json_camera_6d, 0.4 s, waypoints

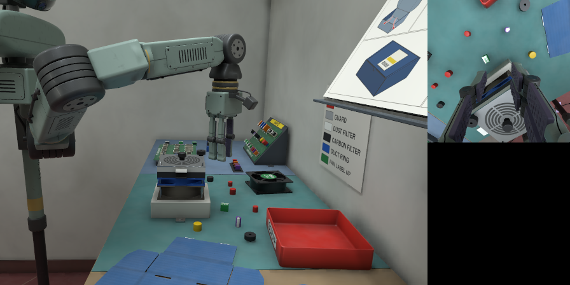R 23 22 827, -3 98 21, -58 15 -80, 36. Base. Camera 366, 3 -98 -21
{"arm": {"position": [0.023, 0.022, 0.827], "rotation": [0.815, 0.143, -0.561, -0.578, 0.151, -0.802], "gripper": 0.036}, "base": [0.000, 0.000, 0.000]}

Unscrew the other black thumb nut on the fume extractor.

{"arm": {"position": [-0.020, -0.017, 0.903], "rotation": [0.255, 0.207, -0.944, -0.966, 0.021, -0.257], "gripper": 0.036}, "base": [-0.001, 0.000, 0.000]}
